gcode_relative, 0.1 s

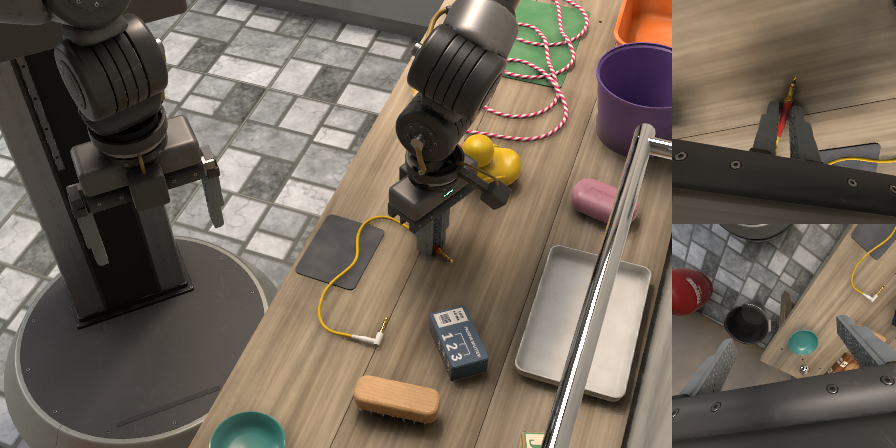R 455 47 231, 0 0 -100, 0 100 0, 110. L 410 382 12, 0 0 -100, 33 -94 0, 13. Camera 1114 6 921, -64 22 -74, 38 92 -5

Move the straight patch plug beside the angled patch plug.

T2 G91 G1 X0.0 Y0.0 Z0.0 A0.0 B0.0 C0.0 S0.0
